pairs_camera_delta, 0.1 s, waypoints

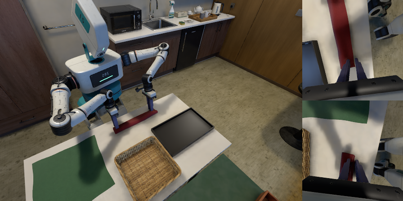R -247 178 1032, 11 85 52, -55 -39 74, 20. L -3 63 1164, 10 84 53, -55 -39 73, 20. Base. Camera 1651, 3 -72 -69

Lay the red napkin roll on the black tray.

R: position x=+0 y=+0 z=+0 rotation rx=+0.3 ry=-0.3 rz=+0.3 grip=+4 | L: position x=+0 y=+0 z=+0 grip=+4 | base forward=+0 left=+0 turn_left=+0.0
